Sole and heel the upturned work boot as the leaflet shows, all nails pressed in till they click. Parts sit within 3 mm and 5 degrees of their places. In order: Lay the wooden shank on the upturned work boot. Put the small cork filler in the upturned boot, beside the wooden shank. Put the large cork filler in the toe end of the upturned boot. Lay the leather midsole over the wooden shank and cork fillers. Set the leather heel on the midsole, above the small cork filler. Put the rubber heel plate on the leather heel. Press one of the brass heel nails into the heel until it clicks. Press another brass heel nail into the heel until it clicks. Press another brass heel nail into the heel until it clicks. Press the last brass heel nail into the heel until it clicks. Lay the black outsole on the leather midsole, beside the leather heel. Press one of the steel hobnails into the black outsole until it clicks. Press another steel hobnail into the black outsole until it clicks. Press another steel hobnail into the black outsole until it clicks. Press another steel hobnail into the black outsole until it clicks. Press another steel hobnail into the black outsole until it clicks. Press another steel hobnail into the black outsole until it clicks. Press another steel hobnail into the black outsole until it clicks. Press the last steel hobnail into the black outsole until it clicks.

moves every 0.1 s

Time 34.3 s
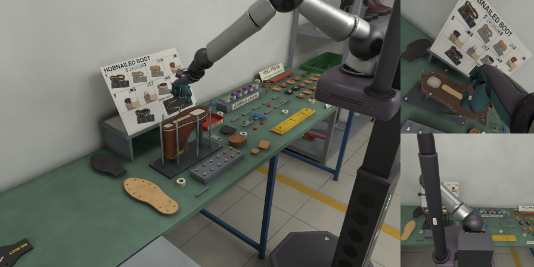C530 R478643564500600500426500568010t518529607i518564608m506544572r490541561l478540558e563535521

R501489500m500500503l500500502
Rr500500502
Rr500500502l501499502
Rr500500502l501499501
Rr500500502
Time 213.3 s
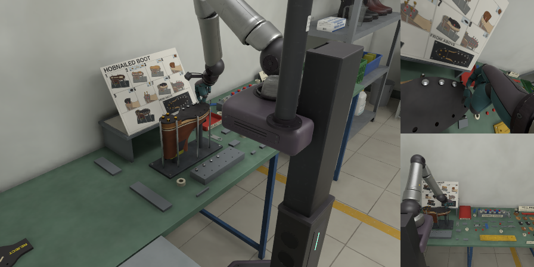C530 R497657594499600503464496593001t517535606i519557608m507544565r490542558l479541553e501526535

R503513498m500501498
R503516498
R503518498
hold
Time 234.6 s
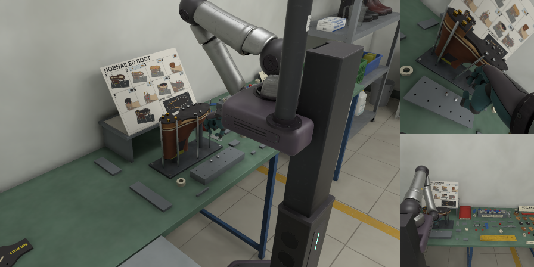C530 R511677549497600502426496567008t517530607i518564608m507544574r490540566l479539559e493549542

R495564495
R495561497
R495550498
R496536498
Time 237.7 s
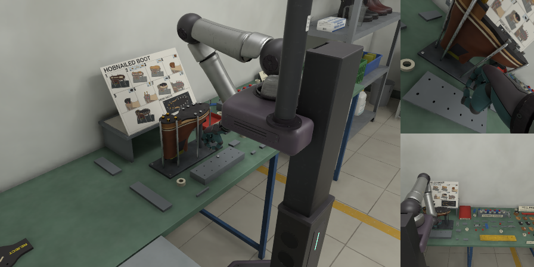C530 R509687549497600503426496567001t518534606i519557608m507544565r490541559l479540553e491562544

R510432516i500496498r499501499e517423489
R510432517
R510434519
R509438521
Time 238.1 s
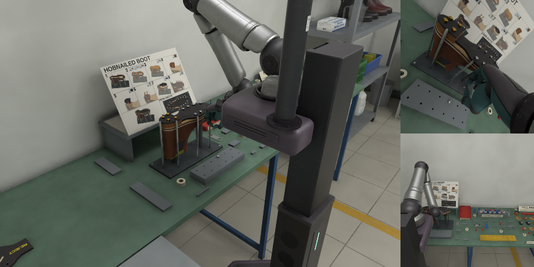C530 R512665555497600503426496567001t517534606i518557608m507545565r490542558l478541552e498536540

R506452526
R502468529
R497484530
R493494529
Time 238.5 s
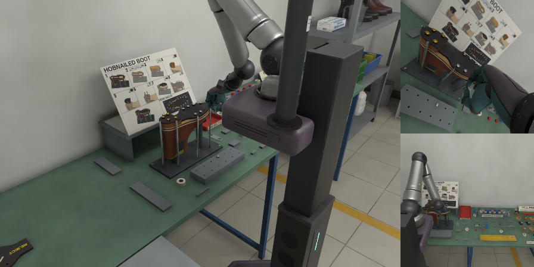C530 R512652564497600502426496567001t517534606i518557608m507545565r490542558l478541552e508520536

R484501533
R476506538e496506504
R473507535e493509503
R477507527
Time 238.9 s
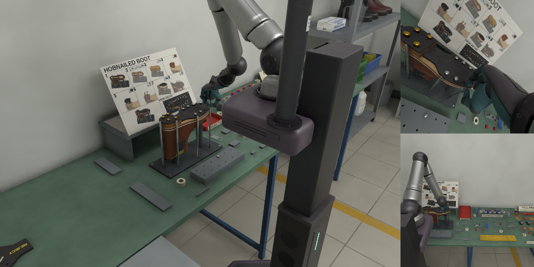C530 R505653576497600502426496567001t517534606i518557608m507545565r490542558l478541552e508521537

R485504515
hold
Rt501503499i501495497r500501499
hold
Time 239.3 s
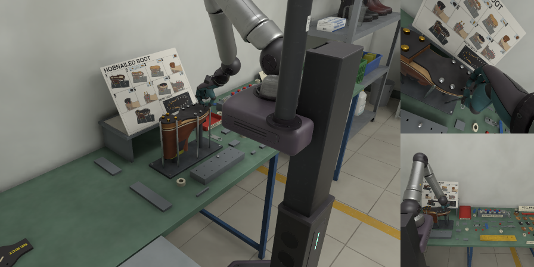C530 R501654579497600502426496567002t517534606i518557608m507545565r490542558l478541552e507522537

hold
R501501499
R500503499
R500505499
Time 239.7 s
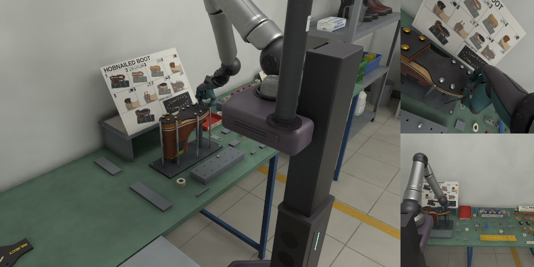C530 R501655579497600502426496567002t518534607i519556608m507545565r490542557l478541552e506523537

R500505500
R501504500
R502503500
hold
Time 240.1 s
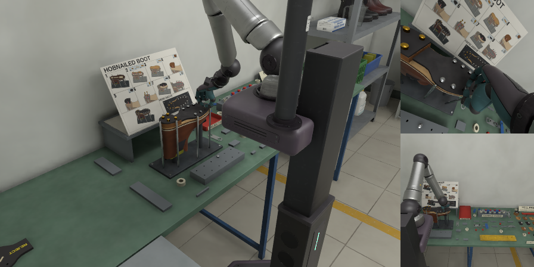C530 R501656579497600503426496567002t518534607i519556608m507545565r490542557l478541552e506524538

hold
hold
Rt501510495i502491495m500499501r500500501
R501502499t502519489i504483489l500500501
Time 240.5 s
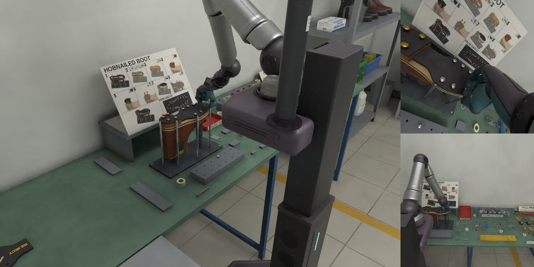C530 R501656579497600503426496567002t518534607i519556607m507545565r490542557l478541552e506524538

R502503499t503524485i505479485
R502505499t503524484i504479484m500500499r500500499l500500499
R502507499t503525483i505478483
R502509498m500501498r500501498
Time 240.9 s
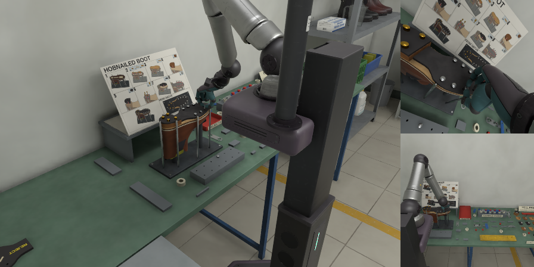C530 R501657579497600503426496567001t517534607i519556608m507544565r490542557l478541552e505525539

R502511498t504526482i505477482
R502513498
R502515498
R502517498
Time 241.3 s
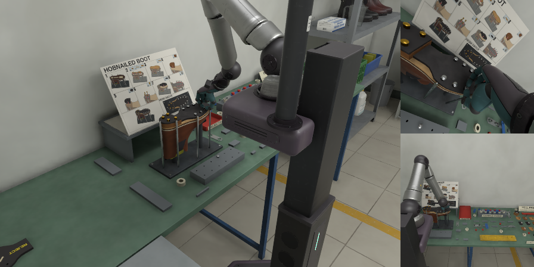C530 R501659579496600503426495567001t518534606i519557607m507545563r490543556l478541552e504527540

R503514498
hold
hold
hold
R502506499
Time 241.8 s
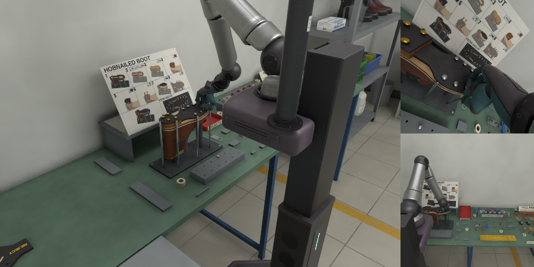C530 R501659579496600503426495567001t518535605i519558606m507545563r490543556l478541552e504527540

R501501500t503519489i504480489l500501499
R501499500499500499500t501507497i501492497l500501500
R501497500t500499500i500501500l500500501
R502487499t500497499i500503499l500499501
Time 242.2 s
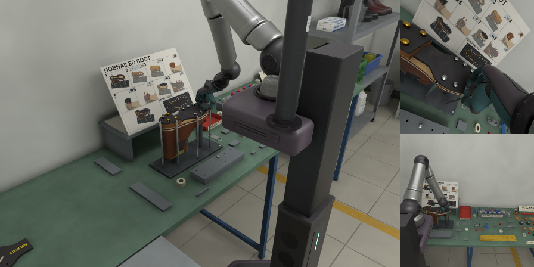C530 R501659579497600502426496567001t518535606i519557607m507545563r490543556l478542552e505526539

R503477497t500496500i500505499
R509476488t500497500i500504500m500500502r500499501l501499501
R515484477t500498501i499503501m500499505r500500503e504485488
R523498464i499502501m500500506r500498505l501498503e495499495
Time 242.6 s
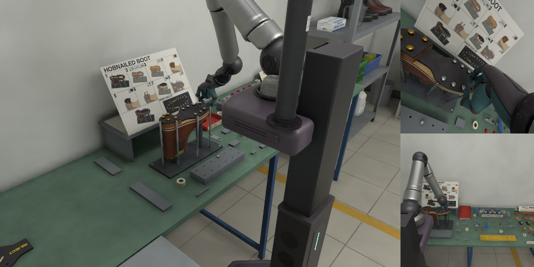C530 R503652576497600502426496567008t517531605i518562607m507545566r490542558l478540553e508520536

R528510455m499500506r500499503l501499505
R529526455m499499505r500497504
R526540460m500500502r500498504l500500503
R519553473m500500502l500500502
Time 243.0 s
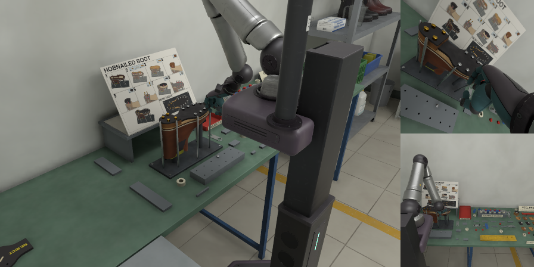C530 R512659562497600503426496567008t517530606i518564607m506544572r490539563l479539558e503528539

R512561483m500500502r500500502l500500502
R507565491e484578526
R505566493r500501501
R504565494r500501501
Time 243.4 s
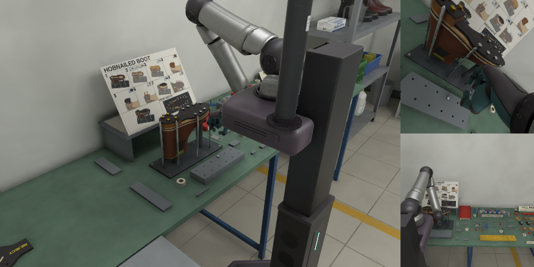C530 R515680558497600502426497567008t517530606i518564607m506544574r490540565l478539560e497553549

R504561495
R503550496
R502537497
R502521498
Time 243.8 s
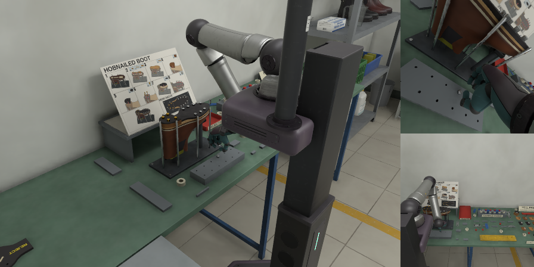C530 R516698557497600502426496567008t517530606i518564607m506544574r490540566l478539560e497572552

hold
hold
hold
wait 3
R500506500
